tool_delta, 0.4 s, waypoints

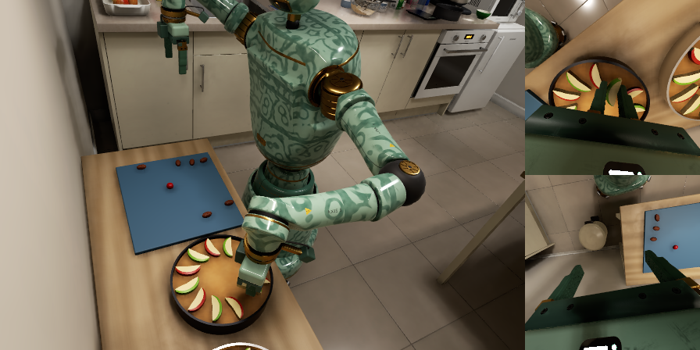R -207 433 987, 0 100 0, 51 0 -86, 110. L 69 627 375, 0 100 1, -32 1 -95, 20. Base. Camera 704, 9 65 76, 99 -14 0

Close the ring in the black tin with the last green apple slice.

R500500500 L505507509499500501498 B500500500
